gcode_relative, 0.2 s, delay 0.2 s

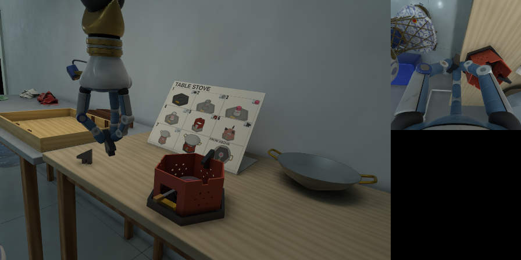R 440 26 175, 5 -3 -100, 82 -58 6, 8, tips 0 -16 147, 6 7 145, -8 7 144. Base. Camera 86 -274 312, 92 32 -24, 35 -93 10

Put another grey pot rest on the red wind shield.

G91 G1 X18.1 Y-7.8 Z-0.7 A-0.7 B1.6 C8.1 S0.0
